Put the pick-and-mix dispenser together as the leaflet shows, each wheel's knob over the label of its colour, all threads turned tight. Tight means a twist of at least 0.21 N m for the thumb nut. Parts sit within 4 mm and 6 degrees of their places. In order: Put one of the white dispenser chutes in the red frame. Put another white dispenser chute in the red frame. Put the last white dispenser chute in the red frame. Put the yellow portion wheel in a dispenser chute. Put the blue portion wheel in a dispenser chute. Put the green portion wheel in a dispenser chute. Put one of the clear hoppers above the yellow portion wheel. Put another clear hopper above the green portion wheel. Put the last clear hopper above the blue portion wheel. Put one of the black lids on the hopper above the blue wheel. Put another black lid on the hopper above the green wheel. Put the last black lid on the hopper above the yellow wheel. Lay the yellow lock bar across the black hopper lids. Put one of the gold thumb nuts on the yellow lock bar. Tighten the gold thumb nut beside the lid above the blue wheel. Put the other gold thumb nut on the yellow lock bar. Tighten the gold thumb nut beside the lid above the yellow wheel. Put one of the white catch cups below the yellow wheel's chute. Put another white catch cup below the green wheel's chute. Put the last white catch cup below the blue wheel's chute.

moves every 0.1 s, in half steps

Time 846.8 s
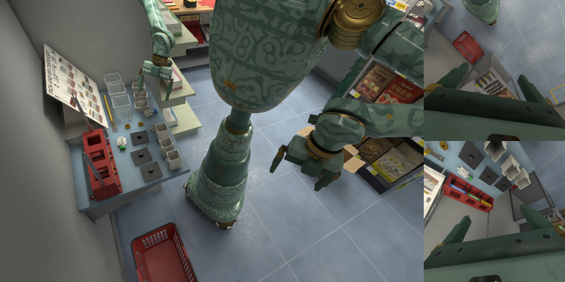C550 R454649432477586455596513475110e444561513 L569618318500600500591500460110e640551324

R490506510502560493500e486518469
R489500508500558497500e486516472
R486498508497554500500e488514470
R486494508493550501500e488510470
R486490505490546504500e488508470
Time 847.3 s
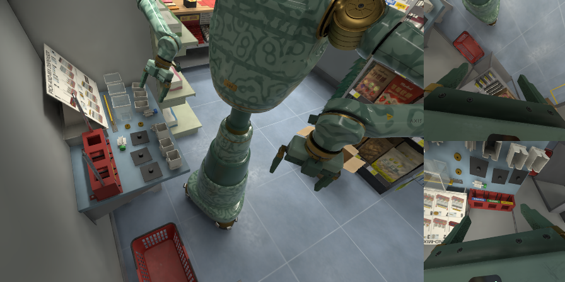C550 R450648434459585467573509432110e440564505 L569618318500600500591500460110e640552324

R486486503490540507500e491510473
R486484503489536508500e492508474
R487484501487532507500e493506479
R489484500487528507500e492504480
R490484498487522507500e493502482
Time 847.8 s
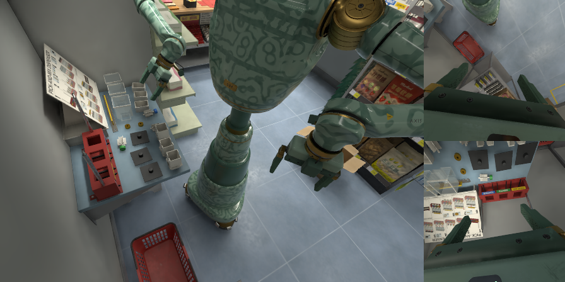C550 R447644434444578472549504413110e438566499 L569618318500600500591500460110e640552324

R490486498490518507500e495502483
R493488498491514506500e496502487
R494492500493510504500e496500490
R497492500494508503500
hold
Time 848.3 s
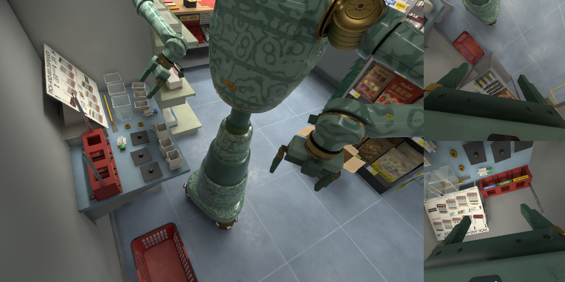C550 R445641434439574473540500408110e437566496 L569618318500600500591500460110e640552324

R500498500
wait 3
R500504500e506510509 L500504500
R500512500e512528519 L500512500e500514500
R501524501e517544526 L501522501e500526500
R500534500e517554526 L501534501e500538500
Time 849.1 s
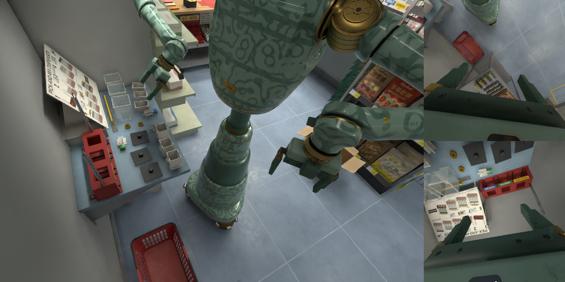C550 R445644434439574473540500408110e439571499 L569621318500600500591500460110e640554324

R500542500e517562523 L500542500e500544500
R500552500e517566520 L500552500e499550499
R500558500e517568517 L500558500e499552499
R500550500e514562514 L500552500e499550499
R501544501e510554513 L500544500e500546500
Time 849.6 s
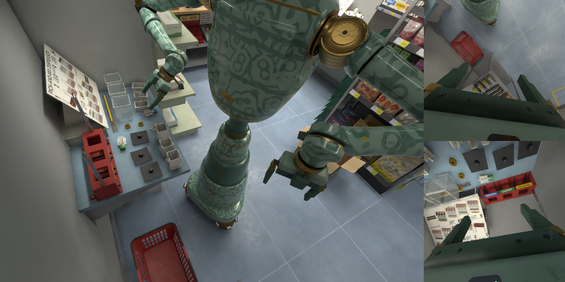C550 R445658433439575474540500408110e443588504 L569634318500600500591500460110e640567324

R501542501e507550510 L500542500e500542500
R500544500e508552509 L501544501e499542499
R500540500e508550509 L500540500e500542500
R500540500e507548507 L500540500e499542499
R500538500e506548506 L500540500e499540499
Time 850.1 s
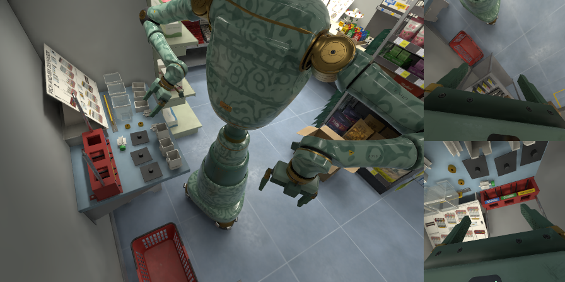C550 R445669434439574473540500408110e445601507 L569646318500600500591500460110e640578324

R500544500e507552507 L500544500e499542499
R500544500e508552509 L500544500e499542499
R500542500e508552509 L501542501e499542499
R501540501e507550507 L500540500e500542497
R501544501e508554509 L500544500e499544499
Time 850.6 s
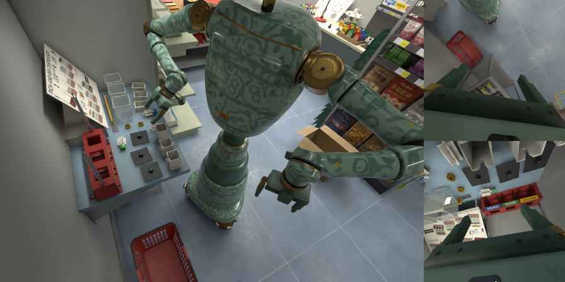C550 R445680434439575473540500408110e447615509 L569657318500600500591500460110e639589323

R500546500e511556509 L500546500e499542499
R500544500e513556510 L501544501e500540497
R500536500e511552511 L500536500e501538499
R500526500e511548511 L500526500e501534499
R500514500499500501500e515534513 L501514501e501520499
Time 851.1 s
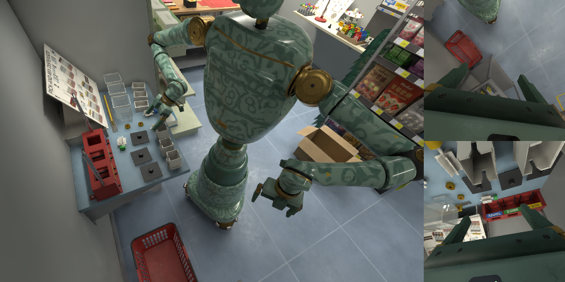C550 R445690434439575473540500408110e450629511 L569667318500600500591500460110e640600323

Re515518510
hold
hold
hold
hold
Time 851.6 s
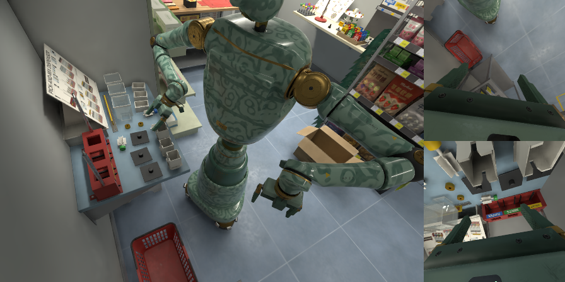C550 R445691434438574473540500408110e452631513 L569668318500600500591500460110e640600323

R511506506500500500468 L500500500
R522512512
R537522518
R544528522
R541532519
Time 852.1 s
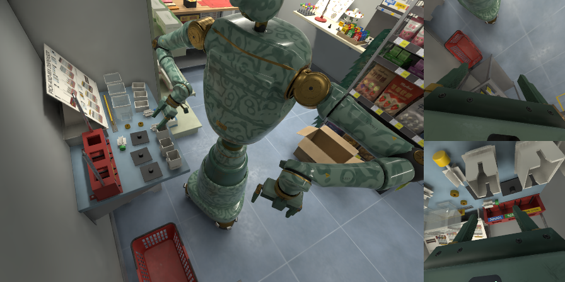C550 R452695437439574473540500408078e455634514 L569668318500600500591500460110e640600323

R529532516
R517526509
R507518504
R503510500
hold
